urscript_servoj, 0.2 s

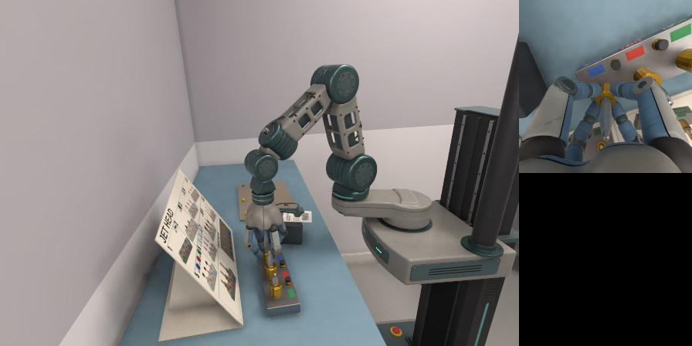R joints 14 -36 8 128 0 44 -4, 497 71 68, 0 0 -100, 90 43 0, 24, tips 0 -22 157, 23 0 157, 0 21 157, -21 0 157. Torso joints 594. Base. Camera 521 764 568, -2 -94 -35, -100 5 -6
servoj([0.2463, -0.6331, 0.1433, 2.2288, 0.0014, 0.7711, -0.0615])
rq_move(216)
set_thumb([0.000, -0.022, 0.157])
set_index([0.023, 0.000, 0.157])
set_middle([0.000, 0.021, 0.157])
set_ring([-0.021, 0.000, 0.157])
set_torso([0.594])
set_base([0.000, 0.000, 0.0000])

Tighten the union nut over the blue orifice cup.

servoj([0.2436, -0.6307, 0.1418, 2.2274, 0.0017, 0.7730, -0.0482])
rq_move(240)
set_thumb([0.000, -0.018, 0.156])
set_index([0.017, 0.000, 0.155])
set_middle([0.000, 0.015, 0.155])
set_ring([-0.016, 0.000, 0.155])
